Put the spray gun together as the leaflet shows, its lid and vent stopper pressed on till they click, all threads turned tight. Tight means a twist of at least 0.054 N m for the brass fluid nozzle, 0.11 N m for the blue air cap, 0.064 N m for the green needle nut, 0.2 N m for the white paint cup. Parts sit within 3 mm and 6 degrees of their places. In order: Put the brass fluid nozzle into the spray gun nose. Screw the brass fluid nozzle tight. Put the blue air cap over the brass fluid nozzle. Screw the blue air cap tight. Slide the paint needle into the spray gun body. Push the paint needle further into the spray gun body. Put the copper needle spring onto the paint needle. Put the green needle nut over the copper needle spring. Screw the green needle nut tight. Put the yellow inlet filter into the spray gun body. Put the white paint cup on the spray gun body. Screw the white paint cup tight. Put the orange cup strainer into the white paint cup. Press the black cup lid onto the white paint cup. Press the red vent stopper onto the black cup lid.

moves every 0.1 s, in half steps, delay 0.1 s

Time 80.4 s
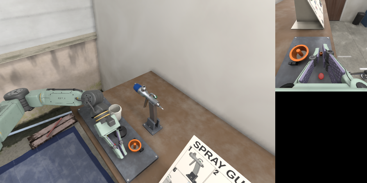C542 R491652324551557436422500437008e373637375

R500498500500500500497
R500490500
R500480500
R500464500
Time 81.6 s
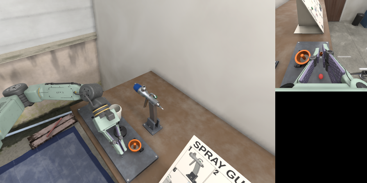C542 R491643324551558437422500437007e374631377

R536446514530500525500
R552442519540500531500
R557446522545500534500
R555454521545500536500
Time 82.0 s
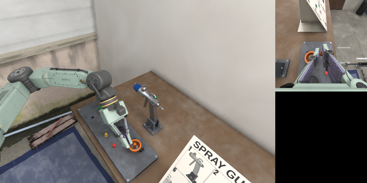C542 R498633327540576450422499437007e389608381

R555460521545498536500e623364457
R555466521547498536500e623378441
R557470524547500534500e628416436
R557476525547500534500e633454431
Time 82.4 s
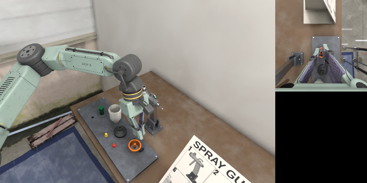C542 R510625332517596477423499437007e415580374

R561484526547500536500
R563490526547500536500
R566494527549500536500
R572502530549500536500e627498379
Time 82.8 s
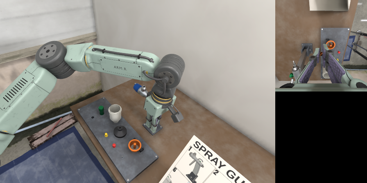C542 R522620337492599509423499437007e442572358

R571508534543500533500e618516375
R567510537540500529500e604530373
R544508540529502521500e568528404
R520506542522502514500e535516445
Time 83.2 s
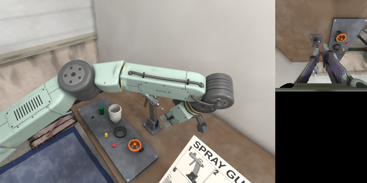C542 R536620343468588536423499436007e466574333

R502506535
hold
hold
R500502500
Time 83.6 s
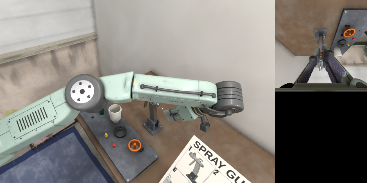C542 R539620349463582544423500436007e471576326

hold
hold
R500502502
R500504502
